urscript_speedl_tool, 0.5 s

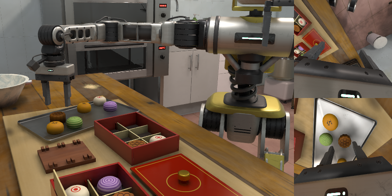R -282 299 911, 1 100 0, -98 1 22, 58. L 320 74 653, 0 100 0, 96 0 -28, 110. Base. Camera 386, 0 30 95, 100 -1 0

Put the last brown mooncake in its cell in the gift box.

speedl(in_tool([-0.005, 0.011, 0.023, 0.00, 0.00, 0.01]), a=5) # right
rq_move(120) # right
speedl(in_tool([0.000, 0.000, 0.000, 0.00, 0.00, 0.00]), a=5) # left
rq_move(0) # left
set_base([0.000, 0.000, 0.000])
